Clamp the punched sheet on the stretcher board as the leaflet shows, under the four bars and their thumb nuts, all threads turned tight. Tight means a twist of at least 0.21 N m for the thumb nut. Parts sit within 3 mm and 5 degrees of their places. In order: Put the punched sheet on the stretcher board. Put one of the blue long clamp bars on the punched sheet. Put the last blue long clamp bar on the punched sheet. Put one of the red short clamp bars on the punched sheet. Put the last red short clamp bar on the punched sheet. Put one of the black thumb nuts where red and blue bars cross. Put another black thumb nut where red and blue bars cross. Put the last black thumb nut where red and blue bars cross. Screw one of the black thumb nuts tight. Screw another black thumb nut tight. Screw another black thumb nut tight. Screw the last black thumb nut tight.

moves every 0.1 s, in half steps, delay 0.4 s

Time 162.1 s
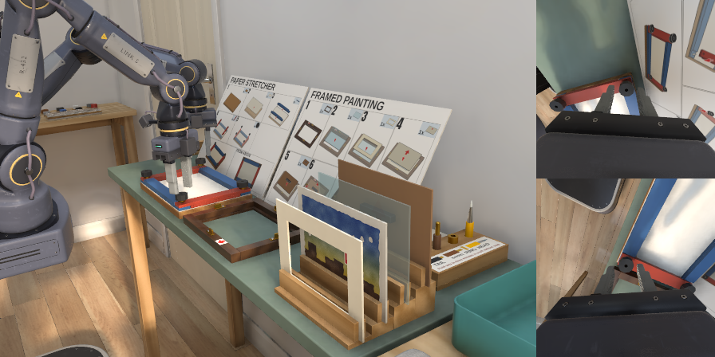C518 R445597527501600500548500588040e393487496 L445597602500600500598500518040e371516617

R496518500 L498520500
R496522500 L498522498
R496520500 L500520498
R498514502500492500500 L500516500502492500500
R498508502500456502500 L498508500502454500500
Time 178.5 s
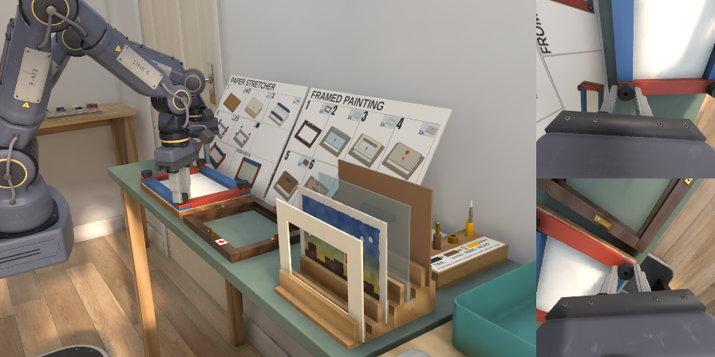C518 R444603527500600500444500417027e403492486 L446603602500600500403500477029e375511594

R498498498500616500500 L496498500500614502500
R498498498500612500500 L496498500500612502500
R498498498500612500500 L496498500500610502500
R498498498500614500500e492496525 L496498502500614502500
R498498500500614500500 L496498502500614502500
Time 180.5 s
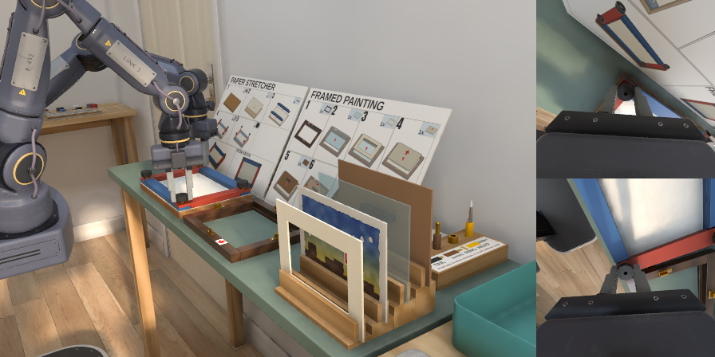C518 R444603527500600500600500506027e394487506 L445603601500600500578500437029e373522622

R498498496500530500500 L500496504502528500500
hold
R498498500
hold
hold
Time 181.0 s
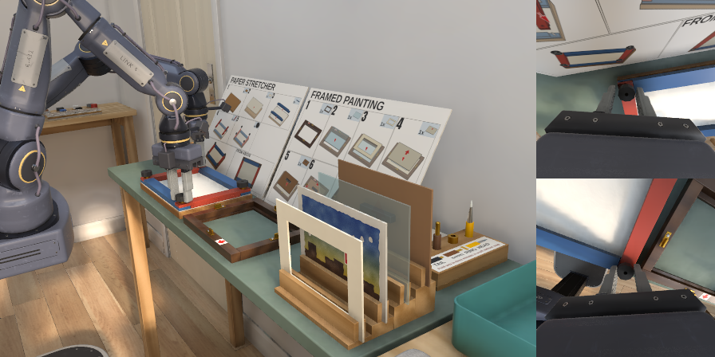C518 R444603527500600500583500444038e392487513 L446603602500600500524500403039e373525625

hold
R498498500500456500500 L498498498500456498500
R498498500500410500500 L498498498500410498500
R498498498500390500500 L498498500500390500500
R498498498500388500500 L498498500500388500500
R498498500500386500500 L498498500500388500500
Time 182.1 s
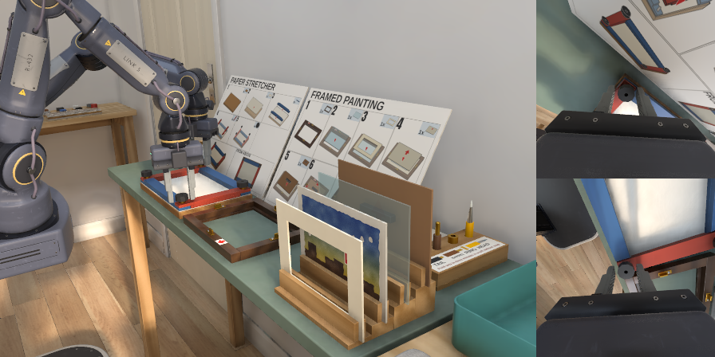C518 R444603527500600500587500550038e396487503 L446603602500600500598500478038e373520619

R498500500500386500500 L498498500502386500500
R498500500500388500500 L498498500500388500500
R498498500500386500500 L498500500500386500500
R498498500500388500500 L496498500500388498500
R498498500500386500500 L496498500500386500500
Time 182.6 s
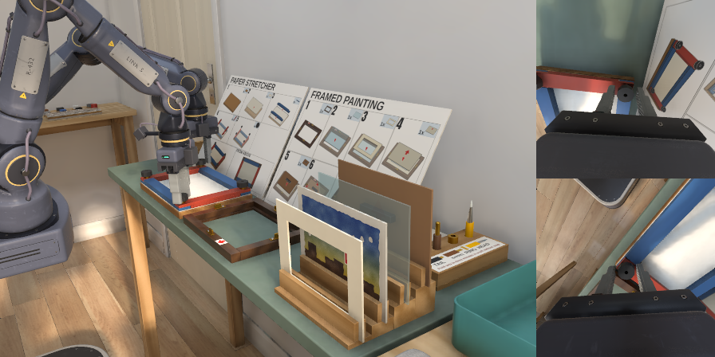C518 R444603527500600500505500600038e398488497 L446603602500600501570499571038e373516613

R498498500500388500500 L498498500500388500500
R498498500500388500500 L498500500500388500500
R498498500500388500500 L498498500500388498500
R498498500500386500500 L498498500500388500500
R498498500500390500500 L498498500500390500500
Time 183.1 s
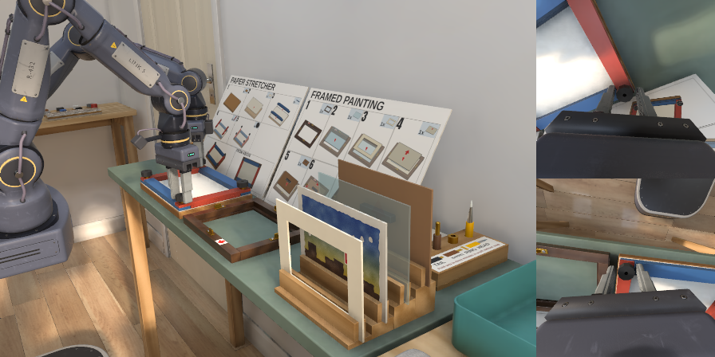C518 R444603527500600500418500557038e400490492 L446603602500600500477500597038e374513606

R498498500500388500500 L498500500500386500500
R498498500500388500500 L498498500500386500500
R498498500500384500500 L498498498500386500500
R498500500500386500500 L498498500502388500500
R496498500500388500500 L496498500502388498500
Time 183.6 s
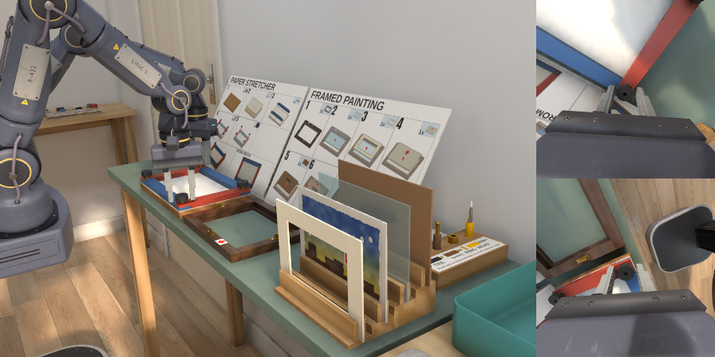C518 R444603527500600500408500461038e402491488 L446603602500600500406500533038e374511598

R496498500500392500462 L498498500500392498462e502502478
R498498500500416500500 L498498500500416500500
R498498502500444500500 L498500502500444500500
R498498502502472500500 L498498500500472500500
R498498498500498500500 L496498500500498500500
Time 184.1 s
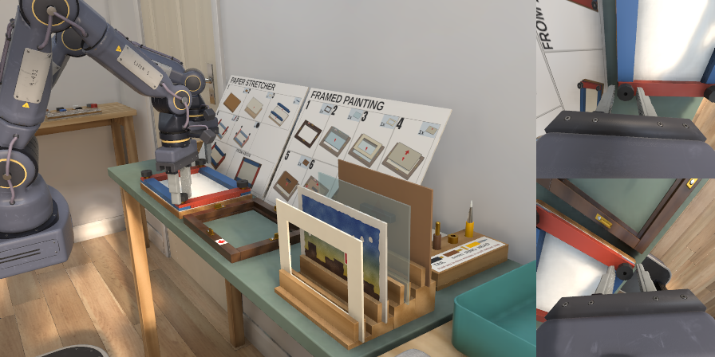C518 R444603527499600499484499401038e403492485 L446603601500600500422501437038e375511590

R498498498500544500500 L498498502500544500500
R498498498500586498500 L498498502500586500500
R498498498500610498500 L498498502500608500500
R498498498500614500500 L496498502500612500500
R498498498500614500500 L496498502500612500500
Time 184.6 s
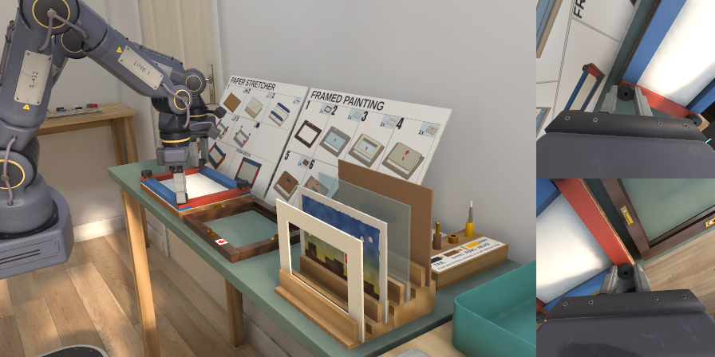C518 R444603527499600500499500400028e403493484 L446603601500600500431500427028e375511590

R498498498500614500500 L496498500500612500500
R498498498498616500500 L496498500500614500500
R498498498498614500500 L496498500498612500500
R498498498498614500500 L496498500498612500500
R498498500500614500500 L496498500500612500500
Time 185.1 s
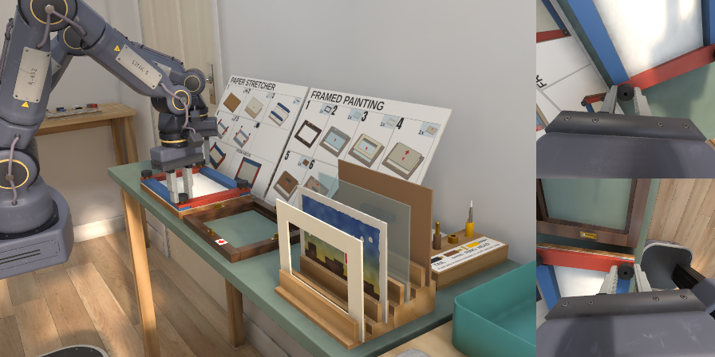C518 R444603527500600500416500446028e402491487 L446603602500600501402500517028e374512597

R498498500500616500500 L494498502500614500500
R498498500500616500500 L494498502500614500500
R498498498500614500500e494494524 L496498502500614502500
R498498498500612500500 L496498502500612502500
R498498498498614500500 L496498502500614500500
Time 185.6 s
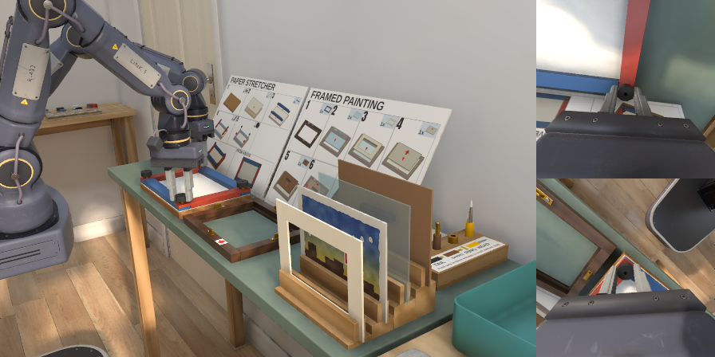C518 R444603527500600500409500542028e400490490 L446603601501600500462500592028e373513605

R498498498498612500500 L496498504500610500500
R498498498500614500500 L496498504500612500500
R498498498500612500500 L496496504500612500500
R498498498498614500500 L496496504500614500500
R498498498498614500500 L498496504500612500500
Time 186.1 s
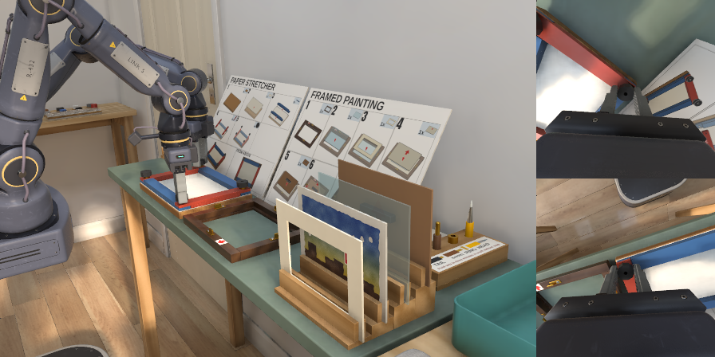C518 R444603527500600500489500599028e398489496 L446603601500600500559500581028e373516612

R498498498498614500500 L498496506500612500500
R498498496498612500500 L498496504502612500500
R498498496498612500500 L498496504502612500500
R498498496498610500500 L498496504500610500500
R498498496498612500500 L498496504500612500500e502524526
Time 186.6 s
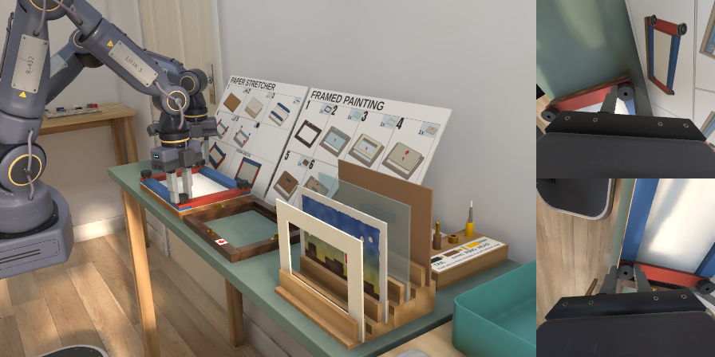C518 R444603527500600500578500562028e396488501 L446603601500600500600500494028e373519618

R498498496498610500510 L498496504500610500510
R498498496498584500500 L498496504500584500500
R498498496500556500500 L498496504500556500500
R498498496500528500500 L498496502502528500500
hold
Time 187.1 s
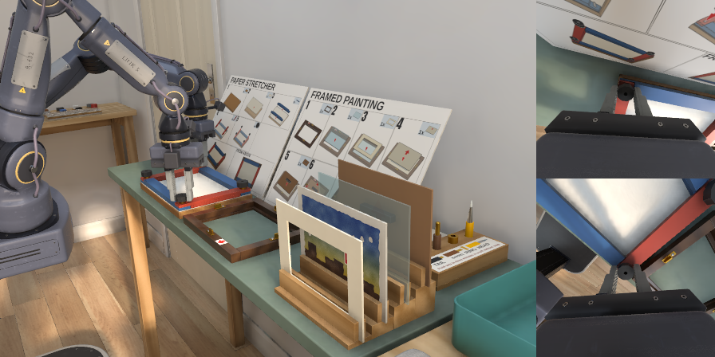C518 R444603527500600500595500468028e393487510 L446603601500600500548500412028e373524624

R498498500498502500500
hold
hold
hold
R498498500500456500500 L498498500500456498500
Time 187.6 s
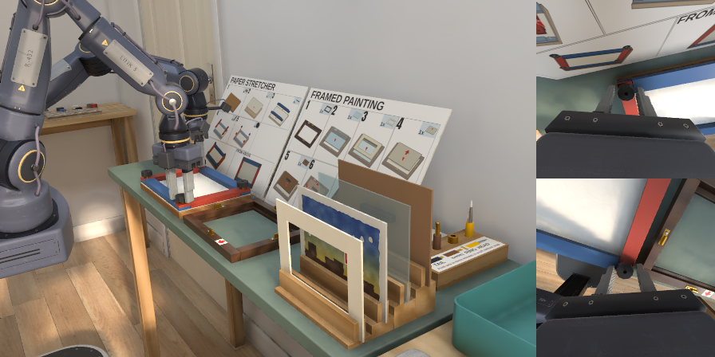C518 R444603527500600500583500444038e392487513 L446603602500600501524501403038e373525625

R498498500500412500500 L498498500500412498500
R498498498500390500500 L498498498500392500500
R498500498500392500500 L498498498500392500500
R498498500500392500500 L498498500500392500500
R498498500500390500500 L496498500500390498500
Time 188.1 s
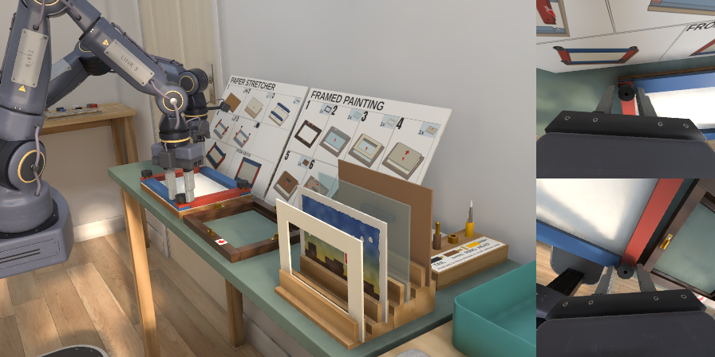C518 R444603527500600499596500471038e393487510 L446603602500600501552500415038e373523624

R498498500500390502500 L498498500500390498500
R498500500500390502500 L498498500500388500500
R498498500500390500500 L498498500500390500500
R498498498500388500500 L498498500500390500500e503492482
R498498500500390500500 L498498500500390500500
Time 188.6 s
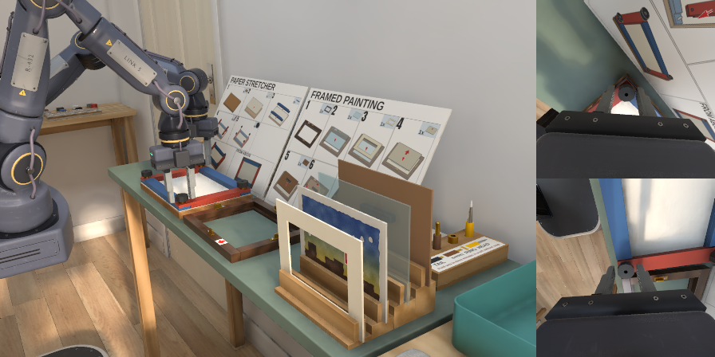C518 R444603527500600499578500563038e396488501 L445603602500600500600500495038e373519618

R498498500500392500500 L498500502500390500500
R498498500500390500500 L498498500500388500500
R498498500500392500500 L498498498500392500500
R498498500500390502500 L498498500500392500500
R498498500500390502500 L496500500500390500500
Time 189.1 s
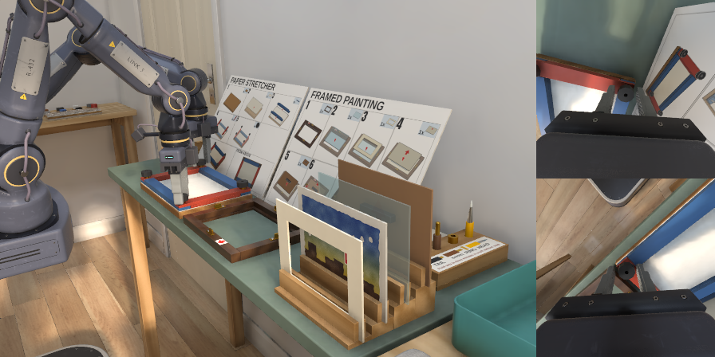C518 R444603527500600500490501599038e398489496 L446603602500600500559500581038e373516613

R498500500500390500500 L498498500500390500500
R498500500500390500500 L498498498500390500500
R498498500500390500500 L498498500502390500500
R498498500500392500500 L496500500502392500500
R498498500500390500500 L498498500500392498500
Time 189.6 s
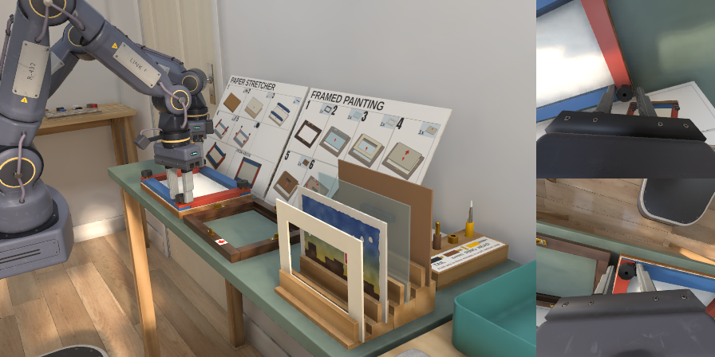C518 R444603527500600500412500547038e400490491 L446603602500600500466500594038e374513606

R496498500502390500500 L498498500500390498500
R498498500502390500500 L498498500500388500500
R498498500500390500500 L498500500500390500500
R498498500500390500500 L498498500500390500500
R498498500500396500462 L496498502500396500462
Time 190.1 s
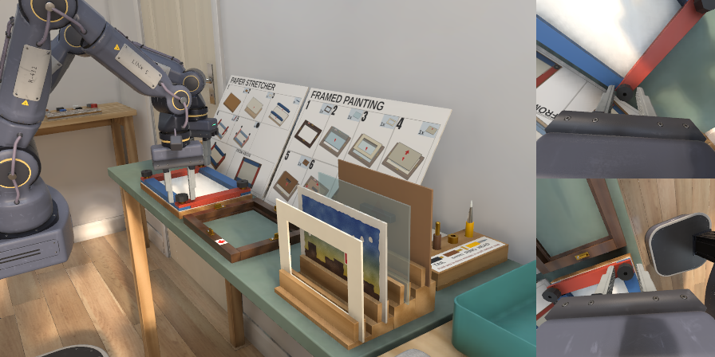C518 R444603527500600500412500453038e402491488 L446603602500600500403500524038e374511598

R498498500500416500500 L496498500500418500500
R498498500500444500500 L498500500500446498500
R498498500500472500500 L498500500500472498500
R498498500500498498500 L496498500500496500500
R498500498500544498500 L496498502500544500500
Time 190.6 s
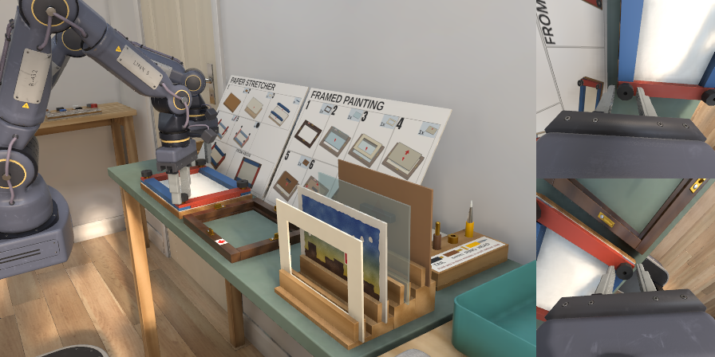C518 R444603527500600500484500401038e403492485 L446603602500600500422500438038e375511590

R498500498500588500500 L496498502500588500500
R498500498500612500500 L496498502500610500500
R498498498500616500500 L496498500500614500500e497504540
R498498498500616500500 L496498500500614500500
R498498498498614500500 L496498500500614500500
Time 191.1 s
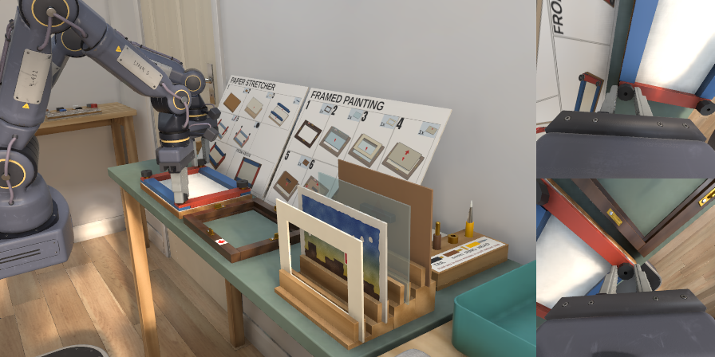C518 R444603527500600500468500405028e403492485 L446603602500600500412500452029e375511592

R498498498498614500500 L496498500500614500500
R498498500498614500500 L496498500500616500500
R498498500498616500500 L496498500500618500500
R498498500500616500500 L496498502500618500500
R498498500500612500500 L496498502500614502500
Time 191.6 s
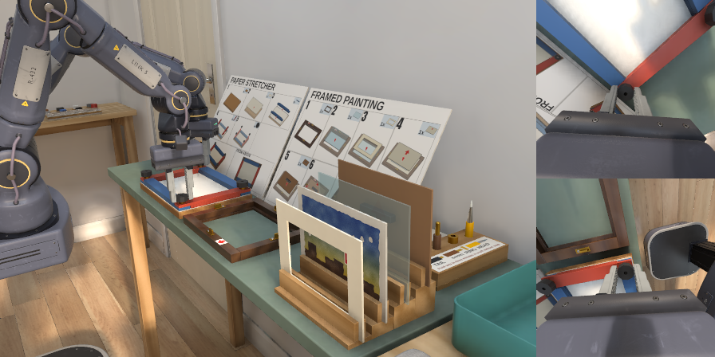C518 R444603527500600500402500478028e401491488 L446603601500600500413500549029e374512601

R498498500500614500500 L496498502500616502500
R500498498500612500500 L496498502500614500500
R500498498500614500500e494494526 L496498502500614500500
R500498498498616500500 L496498502500616500500
R498498498498606500500 L496498504500608500500
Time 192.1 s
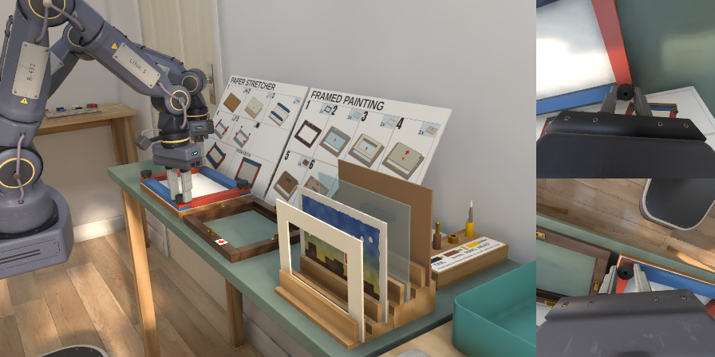C518 R444603527500600500431500572028e400490492 L446603601500600500497500600029e373514608

R498498498500568500500 L496498504500570500500
R498498498500530498500 L496498504500530500500
hold
hold
R498498498500522500500 L496498504502524500500
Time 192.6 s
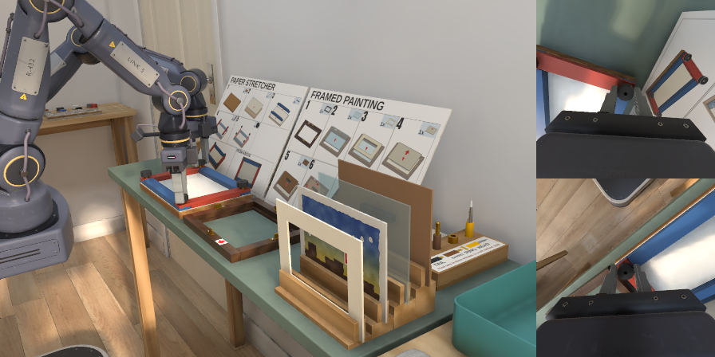C518 R444603527500600500513500599028e398488497 L446603601500600500576500565029e373516614

R498498498500546500500 L496498504502548500500
R498498498500558500500 L498498504502560500500
R498498498500560500500 L498498504500562500500
R498498498500560500500 L498498506500562500500
R498498498500560500500 L498498506502560500500
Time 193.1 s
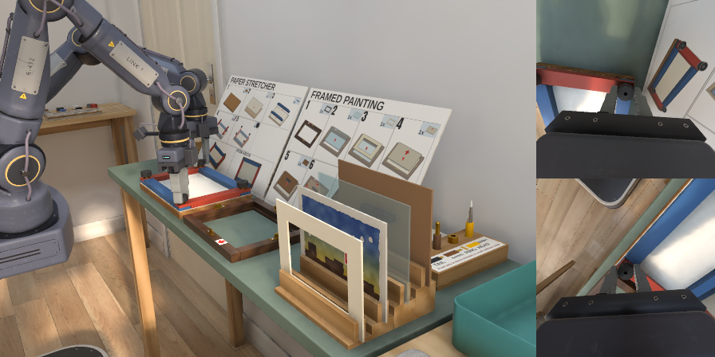C518 R444603527500600500531500595028e397488498 L446603601500600500586500550029e373517615

R498498498498562500500 L498498506502562500500
R498498500500496500500 L498498500500496500500
hold
hold
hold
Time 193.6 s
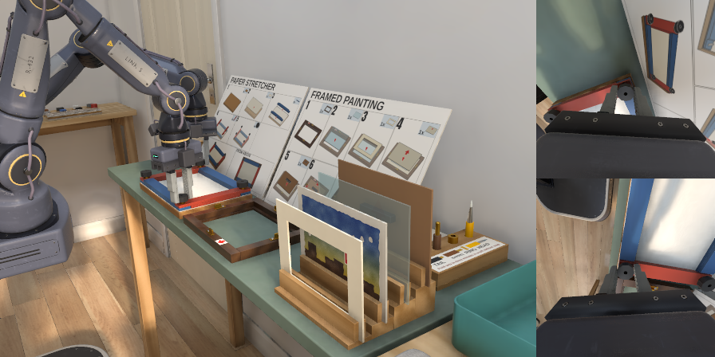C518 R444603527500600500575500566028e396488501 L445603601500600500600500500029e373519618

hold
R498498502502512500500 L498498498500512500500
R498498502502524500500 L498498498500524500500
R498498502502520500500 L498498500500522500500
hold
L498498500
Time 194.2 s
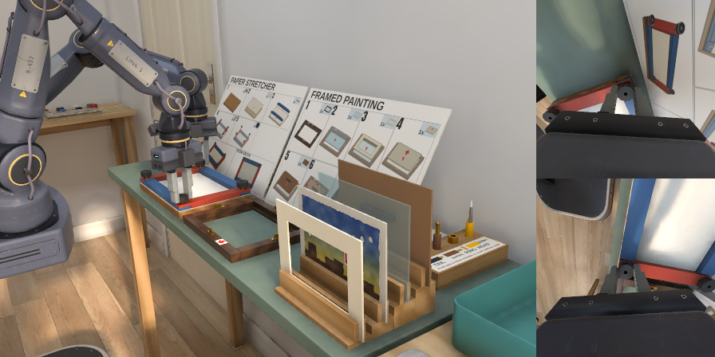C518 R444603527500600500567500574027e397488500 L446603601500600500599500511028e373519618

hold
R498498500500506500500
R498498500500526500500
R498498500500548500500
R498498500500560500500
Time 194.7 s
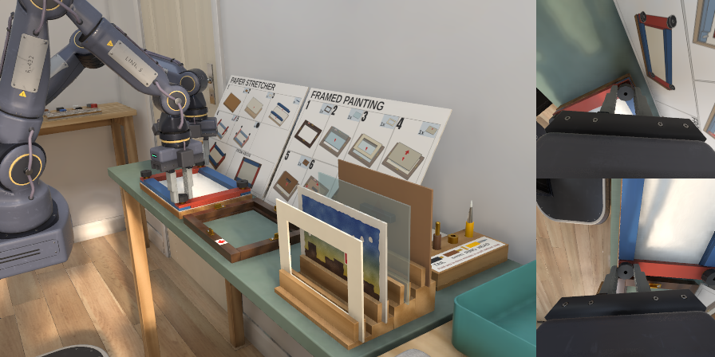C518 R444603527500600500575500567027e397488501 L446603601500600500600500501028e373519618

R498498500500560500500
R498498500500498500500 L498498500500500500500
hold
hold
hold
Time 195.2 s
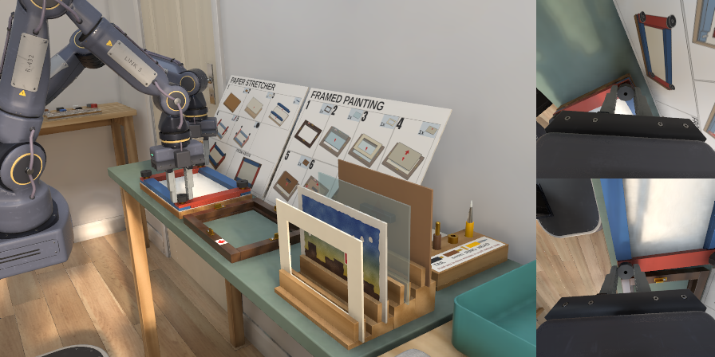C518 R444603527500600500592500539027e396487503 L446603601500600500600500501028e373519618

hold
R498498500500510500500
R498498500500522500500
R498498500500522500500
hold
hold
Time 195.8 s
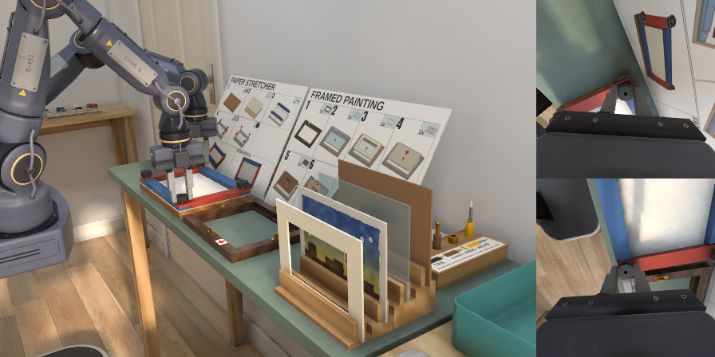C518 R444603527500600500590500543027e396487503 L446603601500600500600500501028e373519618

R498498500500504500513 L498498500500500500511
hold
hold
hold
R498496500
